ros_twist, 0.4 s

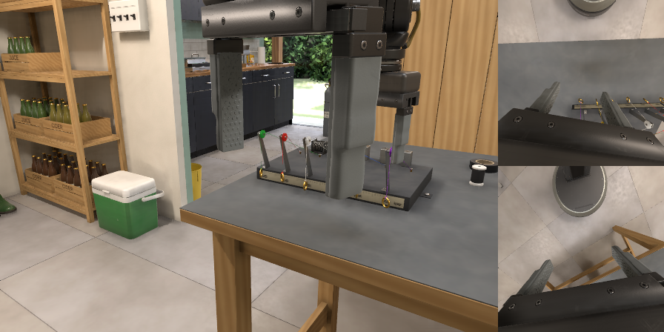R 311 -61 1091, 0 0 -100, 0 100 0, 110. L 641 117 999, 0 0 -100, -11 99 0, 76. Base. Camera 159 -255 1159, 53 79 -30, 83 -56 -2

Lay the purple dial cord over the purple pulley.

finished: true
